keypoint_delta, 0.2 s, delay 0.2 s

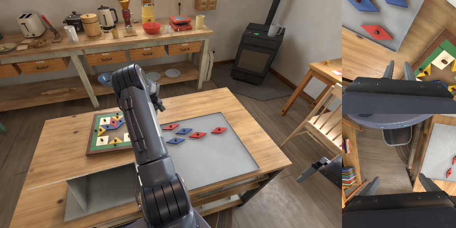R 357 404 113, 0 100 0, -47 0 88, 110. L -109 709 659, -5 100 6, -79 0 -61, 27. Base. Head 62 46. Camera 802, 0 72 69, 100 0 0

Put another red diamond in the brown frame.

R500500500500500500500500500 L581512498504500495510501485 B500500500
